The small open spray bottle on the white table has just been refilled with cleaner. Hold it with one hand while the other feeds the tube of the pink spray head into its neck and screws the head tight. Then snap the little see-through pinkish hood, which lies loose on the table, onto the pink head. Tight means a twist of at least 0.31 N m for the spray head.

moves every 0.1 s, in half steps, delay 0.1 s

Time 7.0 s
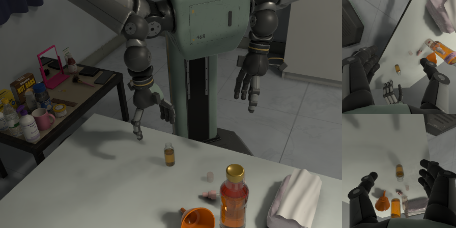C536 R481670473511599494572496570093t500441646i523552647m500552647r477552647e418570525 L550656480479593470512473405093t500559646i523448647m500448647r477448647e627583538

R589498440494466491500t500508500i500489500m500489500r500489500 L469526542504408554500t500492499i500511500m500511500r500511500e537550502
R584500434492466490500t500509499i500489500m500489500r500489500e554514440 L464528539507412556500t500491499i500511500m500511500r500511500
R575502429492468490500t500510499i500488500m500488500r500488500e541534438 L462528535509416560500t500490500i500505500m500505500r500505500
R563508422492468490500t500510500i500488500m500488500r500488500e546536439 L458526530512418564500t500490500i500505500m500505500r500505500
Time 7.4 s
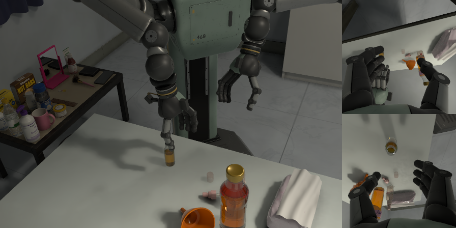C536 R501670459519598494551496586073t500449645i523539647m500539647r477539647e432569512 L543662488469584455577495436073t500551645i523460647m500460647r477460647e635593538

R558512416492468490500t500510500i500488500m500488500r500488500e556530445 L458528526514420568500t500490500
R546518408492466490500t500510500i500495500m500495500r500495500 L456530522516424572500t500491500
R532524407491466492500t500510500i500495500m500495500r500495500 L453530518519428576500t500494499i500506499m500506499r500506499
R523532415491468492500t500511500 L452528512520432577500t500500499i500501500m500501500r500501500
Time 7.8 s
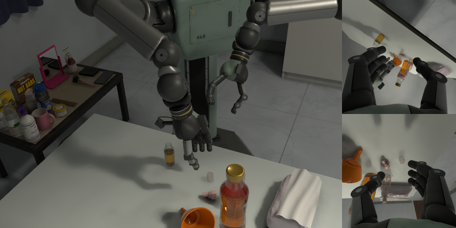C536 R513673440527596495527497596051t500459645i523528647m500528647r477528647e444576500 L533668493459571442589544491060t500541645i523463647m500463647r477463647e636605535

R514540429493470493500t500512500e541552457 L451528510521434579500t500498500
R506542457496482495500t500507499i500495499m500495499r500495499e521552466 L452528505524440581500
R503538483t500501500i500500499m500500499r500500499e508538479 L453526499524446581500
R502520497t500502500 L460520496522454573500e511622524
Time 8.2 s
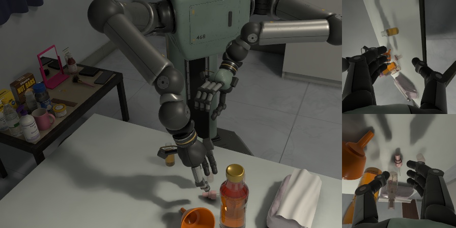C536 R516682427532595498510499600037t500470645i523525647m500525647r477525647e453585492 L521674493452555432542583537057t500539645i523465647m500465647r477465647e632625531

R502504501497500501500t500502500i500502500m500502500r500502500 L465518495520464567500t500499500
R501496503t500503500 L469514490518470561500e512624552
L471512486518472561500e498636563
L471512482519474564500e479634567
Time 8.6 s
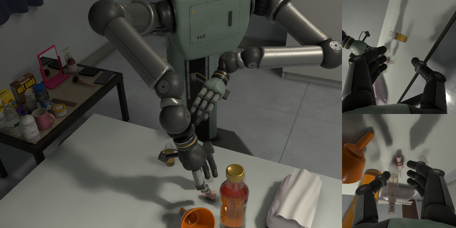C536 R517684426532595497509500600037t500471645i523526646m500526646r477526646e453587491 L514678492448544427493584555056t500538645i523464647m500464647r477464647e633651538

L473512479520474567500e468606555
L468518473524472579500e455592549
L464520470526474590500e449584551
L468524473531478597500e448580557
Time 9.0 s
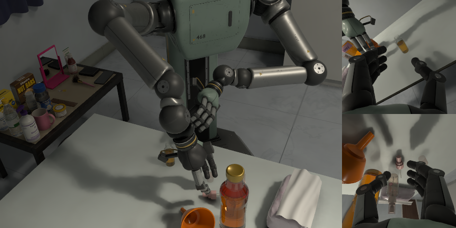C536 R516684426532595497510500600036t500472645i523526646m500526646r477526646e453587491 L506682486445528421438549561056t500538645i523464647m500464647r477464647e626676550

L472524473528482591500e450568554
L477526473516490553500e460538527
L481526478504498517500e473514502
L489514488
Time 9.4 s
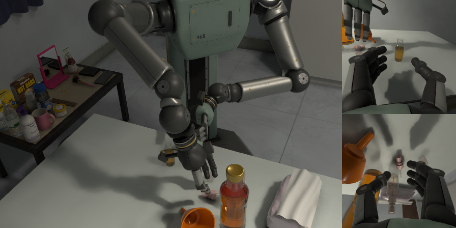C536 R516684426532595497510500600036t500472645i523526646m500526646r477526646e453587491 L500688480443512418418500557056t500538645i523464647m500464647r477464647e616690560

L497504498
hold
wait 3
R502496504 L501496503
L502494504
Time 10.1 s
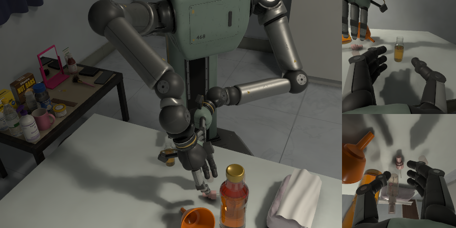C536 R516684426532595497510500600036t500472645i523526646m500526646r477526646e453587491 L499689479443512419418500557056t500538645i523464647m500464647r477464647e614690559

hold
hold
R501500503 L498500499i500501500m500501500r500501500
R503510502t500501499 L490508486t500496500i500504500m500504500r500504500
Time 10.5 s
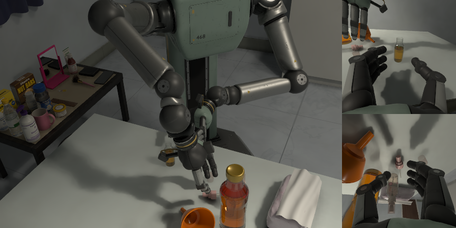C536 R517684427532595497510500600036t500472645i523526646m500526646r477526646e453587491 L499689479443512419418500557056t500538645i523464647m500464647r477464647e614690559

R506520502500498500500t500506499i500498500m500498500r500498500 L481516474t500495500i500505500m500505500r500505500
R509528501500496500500t500501500i500499500m500499500r500499500e507526488 L475518465t500499500i500501500m500501500r500501500
R510530504t500504499i500498500m500498500r500498500e504532486 L472516461t500491498i500505499m500505499r500505499
R508528503t500510497i500494499m500494499r500494499 L476512466t500498500i500501500m500501500r500501500
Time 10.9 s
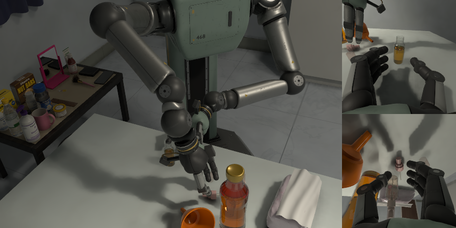C536 R517687426532595497509500600033t500474644i523525646m500525646r477525646e454590489 L496691475443512419418500557050t500535645i523468647m500468647r477468647e610690557

R508524503t500499500i500500501m500500501r500500501 L480506476t500494499i500504499m500504499r500504499
R508520503t500497501 L486502482t500501501i500499500m500499500r500499500
R508514503e505522492 L487500483e484492485
R506508502i500501500m500501500r500501500 L492498490i500499500m500499500r500499500
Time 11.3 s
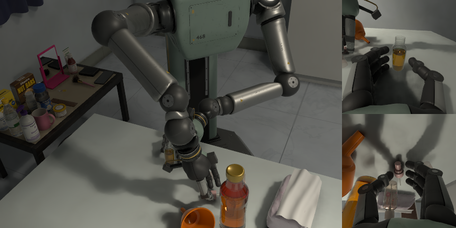C536 R519694427532595497508500600028t500477644i523523647m500523647r477523647e455594488 L491694467443512419418500557043t500531644i523470646m500470646r477470646e604690554

Lt500501500
hold
Rt500501500i500498500m500498500r500498500
Rt500504500i500495500m500495500r500495500
hold
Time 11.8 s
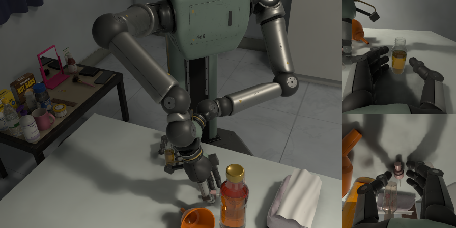C536 R520695426532595498508500600032t500474645i523524646m500524647r477524647e455596487 L490694466443512419418500557045t500532645i523469646m500469646r477469646e603689553

Rt500504500m500495500r500495500
Rt500500501i500500501m500499500r500499500
Rt500507498i500496499m500496499r500496499
Rt500517494i500491498m500491497r500491497
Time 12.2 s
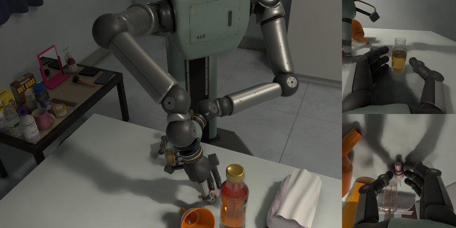C536 R520695427532595498508500600023t500478645i523521646m500519647r477519647e455596487 L490694466443512419418500557046t500533645i523469646m500469646r477469646e603689553

Rt500526488i500486495m500486495r500486495
R499496502t500517493i500491497m500489496r500491497
R493484503t500508498i500496500m500490498r500498500
R488470504t500501500i500499500m500491498r500504502
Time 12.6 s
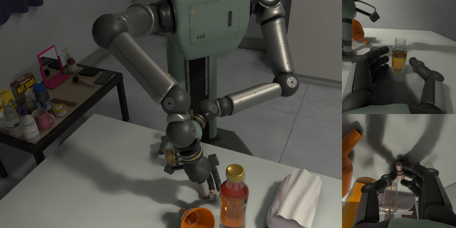C536 R520695426532595497508500600016t500487642i523515645m500520647r477508643e455596487 L490694466443512419418500557046t500533645i523469646m500469646r477469646e603689553

R483458504t500499501i500500501m500492498r500505502
R478458505t500498501i500501500m500494498r500505502
R479460503i500502500r500504501
R482466503t500499500m500496499r500503501
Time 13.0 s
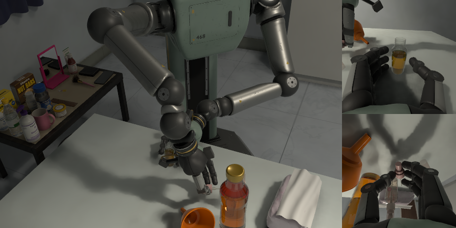C536 R517689427533595497508500600018t500484644i523515646m500519647r477512645e451591489 L490694466443512419418500557046t500533645i523469646m500469646r477469646e603689553

R489478503t500501500i500500501m500495499r500501501
Rt500501500i500500501m500496499
Rt500501500
Rt500501500
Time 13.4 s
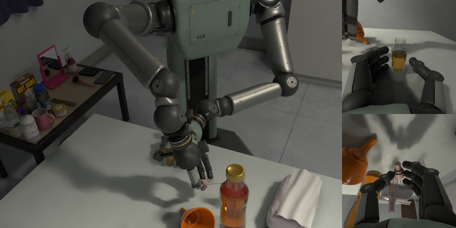C536 R513683427532595497508500600019t500481645i523516646m500517647r477515646e449589491 L490694466443512419418500557046t500533645i523469646m500469646r477469646e603689553

R500496504i500501500m500498500r500501500 Lt500498500i500501500m500501500r500501500
R497486512t500501500 Lt500497499
R490476520501504498500 Lt500489497i500505499m500505499r500505499
R481472519505532492500 Lt500498500i500502500m500502500r500502500
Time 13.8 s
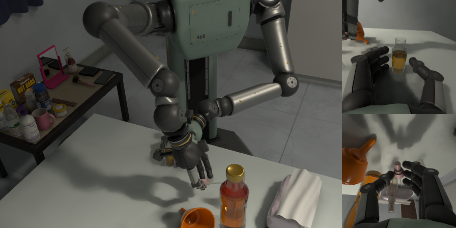C536 R513682428532595497508500600019t500480645i523517647m500518647r477515646e448588492 L490694465443512419418500557044t500532645i523470646m500470646r477470646e603689553

R472474515513562482500 Lt500497500i500504500m500504500r500504500
R461476509518574478500 Lt500498502i500504501m500504501r500504501
R457478504519574477500 L502498501t500497501
R453478503521576473500e425522540 Lt500496500i500504500m500504500r500504500
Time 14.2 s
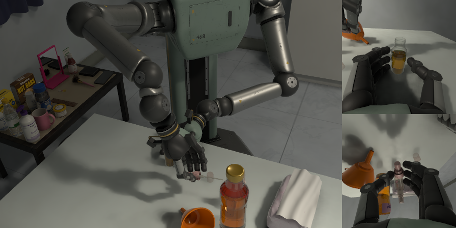C536 R507677430540591492543489590019t500480645i523517647m500517647r477515646e434590497 L490694466443512419418500557036t500527644i523474646m500474646r477474646e603689553

R450478504525572471500e432516545 Lt500495500i500505500m500505500r500505500
R451474507528572470500 Lt500495500i500505500m500505500r500505500
R452476512529570469500 Lt500501500i500501500m500501500r500502500
R458474518530566467500 Lt500488496i500505498m500505498r500505498
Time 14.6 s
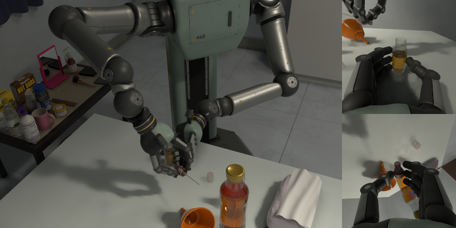C536 R497672431551584482578463550019t500480645i523517647m500517647r477515646e418595507 L490694466443512419418500557029t500524645i523477647m500477647r477477647e603689553

R461472525532566464500 Lt500477490i500511496m500511496r500511496
R463470529535566463500 Lt500469485i500515494m500515494r500515494
R467470534536560461500 Lt500471486i500515495m500515495r500515495
R471468539537560460500 Li500516495m500516495r500516495
